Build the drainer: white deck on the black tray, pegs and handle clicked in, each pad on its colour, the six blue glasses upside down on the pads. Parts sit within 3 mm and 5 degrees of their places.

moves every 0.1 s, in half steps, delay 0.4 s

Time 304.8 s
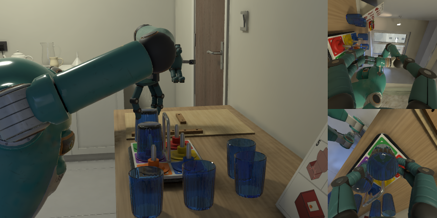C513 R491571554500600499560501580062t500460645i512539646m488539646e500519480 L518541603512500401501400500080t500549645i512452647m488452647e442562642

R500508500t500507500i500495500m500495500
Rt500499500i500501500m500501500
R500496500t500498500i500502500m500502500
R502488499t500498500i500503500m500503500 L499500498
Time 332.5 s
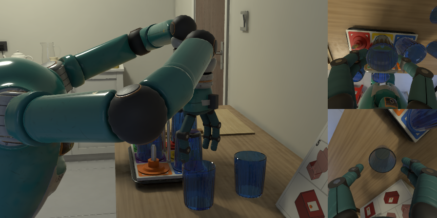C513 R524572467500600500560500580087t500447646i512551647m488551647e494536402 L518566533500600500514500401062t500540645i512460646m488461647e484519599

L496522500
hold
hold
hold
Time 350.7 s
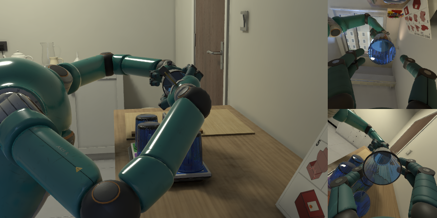C513 R513542509487500599570429509069t500456645i512541647m488542646e483572393 L512543532508497400600501508079t500549645i512453647m488452647e450544639

L500500500500500500500t500496500i500499500m500505500
Lt500495500m500505500
Lt500495500m500499500
Li500503500m500503500
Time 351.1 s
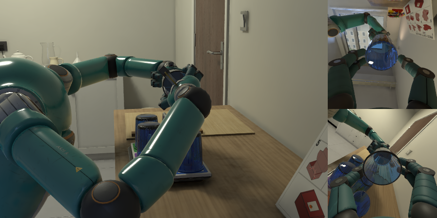C513 R513542509488500599570429509069t500456645i512541647m488542646e483572393 L512543528508497400600501508070t500544645i512456647m488458647e453544638

Lt500487498i500511499m500511498
Lt500479496i500519498m500520497
Lt500476495i500520498m500521497
Lt500474494i500521497m500522496
Rt500520497i500484498m500484498
R500500500t500507500i500495500m500495500
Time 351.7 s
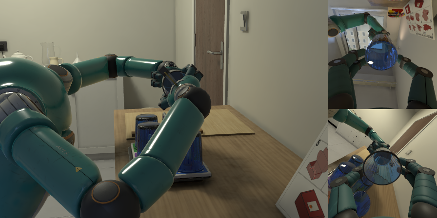C513 R513542509488500599570429509069t500456645i512541647m488542646e483572393 L512543528508497400600501508062t500539645i512458646m488461646e453544638

R500502500t500499500i500501500m500501500
Rt500498500i500502500m500502500
Rt500497500i500503500m500503500
R498498494t500497500i500504500m500504500
R500498486499500498500t500493500i500508500m500507500 L499498503
R502498473497500499500t500495500 L497498507503500501500
R503496463493500500500t500497500e482498483 L497498507506500501500
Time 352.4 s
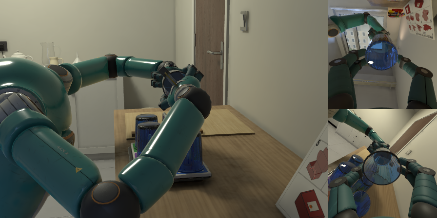C513 R513542509488500599570429509074t500453645i512543647m488544646e483572393 L512543528508497400600501508062t500539645i512458646m488462646e453545638

R502494458487500499500e485488484 L494498502513500501500
R504494457479500497500e486470478 L492500495520500502500
R503492460470500498500e493440478 L488500489528500503500
R502490466465500496500 L487500482535500504500
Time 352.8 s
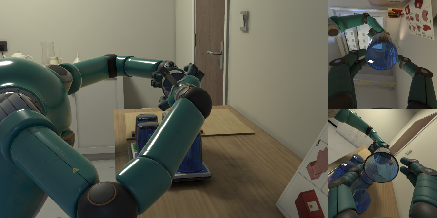C513 R513541505488501599570429510086t500447646i512550647m488550646e481572390 L512543529508499400600501508062t500539645i512458646m488462646e452543639

R504490469462500496500 L486500478538500504500
R504490469462500496500 L488502477538500504500
R504490469462500496500 L488502477538500504500
R502492470461498494500 L488502477538498504500
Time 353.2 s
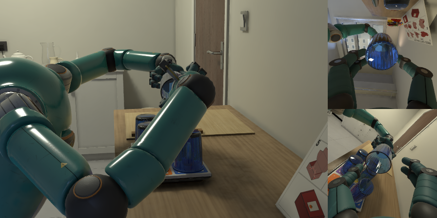C513 R514540496488519597568430522087t500447646i512551647m488551646e479561386 L510544528507516402600501508062t500539645i512458646m488462646e452534637

R502494470459498495500 L486502478539498506500
R503496472460500497500 L485502476539498506500
R503496472462500496500 L487502475538498504500e525442453
R503496472462500496500 L487504475538498504500e525442449
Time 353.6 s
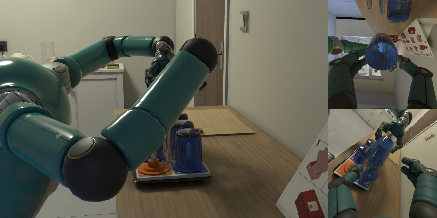C513 R515539489489546588566437541087t500447646i512551647m488551646e481548387 L507545523506544410600502508062t500539645i512458646m488462646e456523632

R503498472462500496500 L487504475538498504500e524444445
R502500473461500494500e518458524 L487504475538498504500e526448441
R503500472461500494500e515458524 L487504475537500503500e533462436
R502500470462500496500 L487504475537500503500e534468434
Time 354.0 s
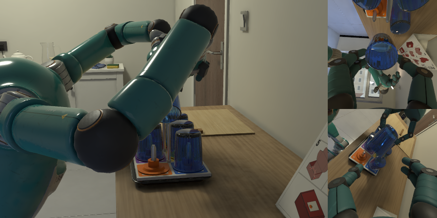C513 R515539482491570571564449558087t500447646i512551647m488551646e485540391 L504547518505568427599503510062t500539645i512458646m488462646e461511623

R503502472460500497500 L487506475538498504500e538476429
R502502473459500495500e510460524 L486504474540498503500e542486424
R503504475461498494500e500452519 L486510474540498503500e541490419
R503504472464498495500e496454517 L487516475537498503500e535492417
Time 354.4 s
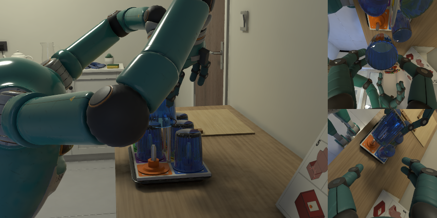C513 R516539476494587548562465570087t500447646i512551647m488551646e489532396 L502548514504586449599502511062t500539645i512458646m488462646e468502609

R503504475466500495500e499460517 L488524474534500502500e531498421
R502506480470500498500e498468515 L489532479533500503500e525500427
R500504486478500499500e499474513 L492542484525498503500
R501502490487500499500 L495548489515498502500
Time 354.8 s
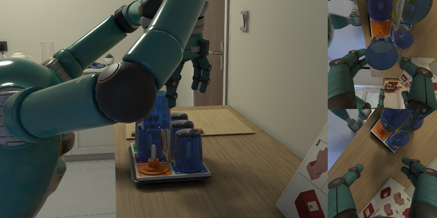C513 R517540469498598521561485578087t500447646i512551647m488551646e490523401 L499551509502597477599501513062t500539645i512458646m488462646e476499592

R501500494493500497500 L497544495507500500500
R500500500 L499536498
R499500503500500500500 L499522498
L500508500
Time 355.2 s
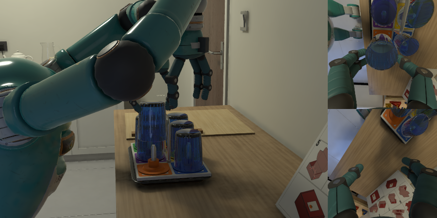C513 R518541464499600502561499579087t500447646i512551647m488551646e490518404 L497559505500600498599500514062t500539645i512458646m488462646e481500579

hold
hold
L500500500
hold
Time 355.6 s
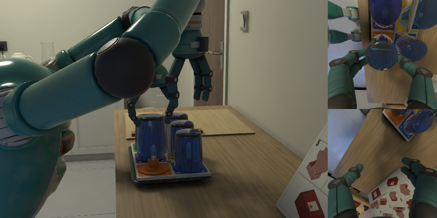C513 R518541464500600500561500579087t500447646i512551647m488551646e490518404 L496565505500600500599500514062t500539645i512458646m488462646e482502579

hold
hold
hold
hold
hold
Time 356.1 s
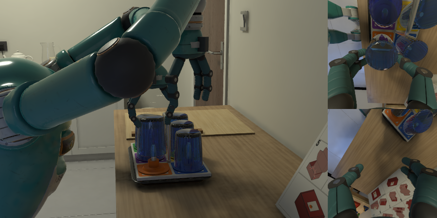C513 R518541464500600500561500579087t500447646i512551647m488551646e490518404 L496566505500600500599500514062t500539645i512458646m488462646e482502579

L502508499503500501500
L502520496
L504530495503500501500
L505532497504500500500
L503522498
L502508499
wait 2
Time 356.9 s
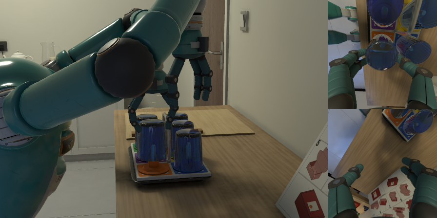C513 R518541464500600500561500579087t500447646i512551647m488551646e490518404 L497571504500600502599500514062t500539645i512458646m488462646e484504577

hold
hold
hold
hold
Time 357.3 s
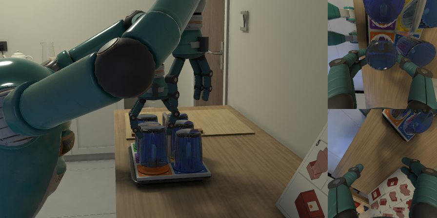C513 R518541464500600500561500579087t500447646i512551647m488551646e490518404 L498573504500600503599500514062t500539645i512458646m488462646e484505576

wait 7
L500502500
L500506500501500502500
L499510498
L499512498
L498512501t500480496i500515499m500516498
L498508501t500493499i500505500m500505500
L500504500t500501500i500499500m500499500
Lt500502500i500498500m500498500
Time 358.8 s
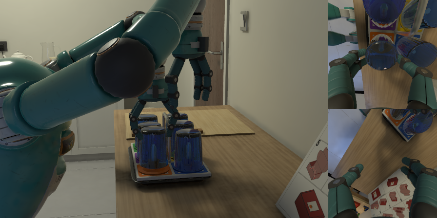C513 R518541464500600500561500579087t500447646i512551647m488551646e490518404 L497575504499600503599500514062t500539645i512458646m488462646e485506576

L500496500t500503500i500497500m500497500
L500484500t500504500i500496500m500496500
L498472501t500506500i500496500m500495500
L490456506i500499500
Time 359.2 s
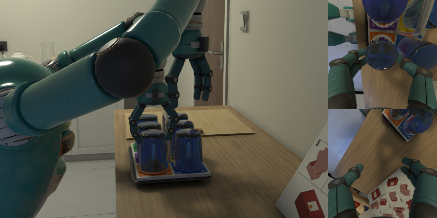C513 R518541464500600500561500579087t500447646i512551647m488551646e490518404 L497576504499600503599500514065t500541645i512457647m488460647e485506576

L480444513498500501500i500501500
L464432522497500499500t500501500
L451430531497500499500e476478541
L448436533497500499500e477484543
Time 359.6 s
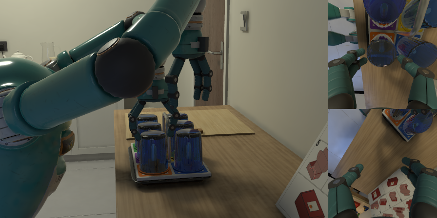C513 R518541464500600500561500579087t500447646i512551647m488551646e490518404 L497572504499600503599500514074t500546645i512453647m488456647e484504577

L454450532e479486537
L466468521498500501500e487492527
L479482511e497500514
L492494505e502504506
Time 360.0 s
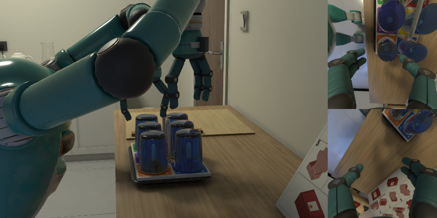C513 R518541464500600500561500579087t500447646i512551647m488551646e490518404 L490559508500600501599500514076t500547645i512454647m488454647e480500582

hold
hold
hold
hold
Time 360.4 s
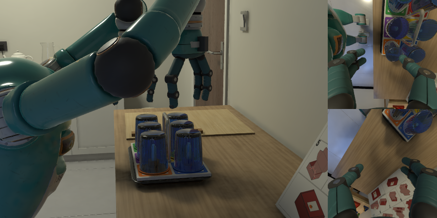C513 R518541464500600500561500579087t500447646i512551647m488551646e490517404 L482551513500600500599500514076t500547645i512454647m488454647e477498588

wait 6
L504500510500504500500
L509500525500508500500
R500500500 L517498546500514500500
L524496565500518500500
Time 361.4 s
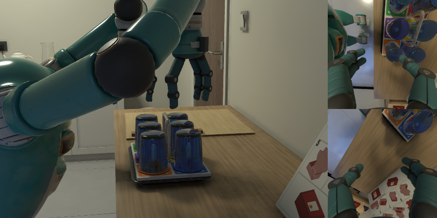C513 R518541464500600500561500579087t500447646i512551647m488551646e490518404 L482552513500600500599500514076t500547645i512454647m488454647e477498588

L528496582502524499500
L532496591502528499500
L534496595500530500500
L535494596500530500500
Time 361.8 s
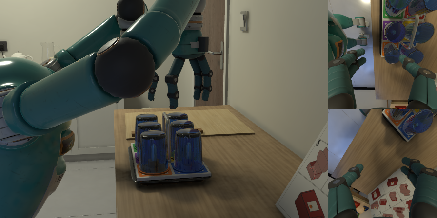C513 R518541464500600500561500579087t500447646i512551647m488551646e490518404 L485551520500600500600500506076t500547645i512454647m488454647e476501597

L534494595502530499500e462524564
L532494591502528499500e461520555
L527496577502524499500e469518541
L521496560502520499500
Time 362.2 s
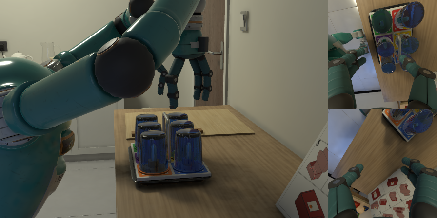C513 R518541464500600500561500579087t500447646i512551647m488551646e490518404 L492550540499600499599500486076t500547645i512454647m488454647e470508612

L513498536502512499500
L506498517500506500500
hold
L501500502
